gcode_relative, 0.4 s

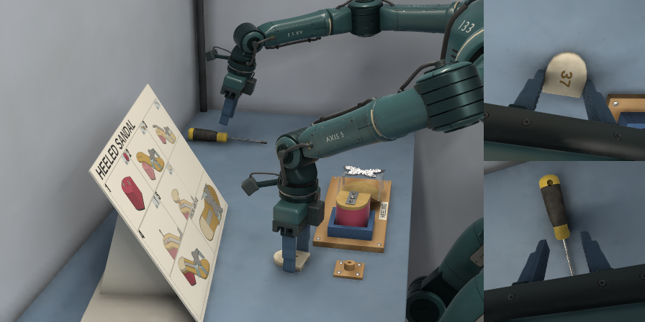R 666 -143 68, 28 0 -96, 3 -100 1, 46. L 380 400 12, 1 0 -100, -17 -98 0, 53. Base. Camera 160 1526 683, 25 -89 -39, -96 -26 -2

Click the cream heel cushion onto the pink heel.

T2 G91 G1 X0.2 Y-1.0 Z9.5 A0.1 B0.0 C0.0 S43.6
